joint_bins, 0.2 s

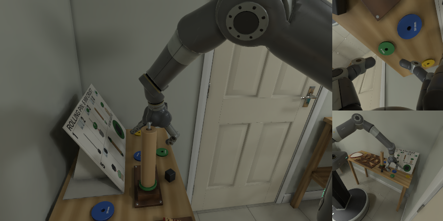R joints -39 57 -42 87 14 52 -35, 695 55 84, 10 -25 -96, 96 27 3, 56, tips 0 -41 164, 30 125 157, 0 38 166, -30 125 157. Torso joints 856. Camera 192 526 526, 65 -64 -41, -68 -73 5

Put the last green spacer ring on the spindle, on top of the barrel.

130 141 125 120 132 131 145 93 128 128 128 128 128 128 128 128 128 128 128 128 128
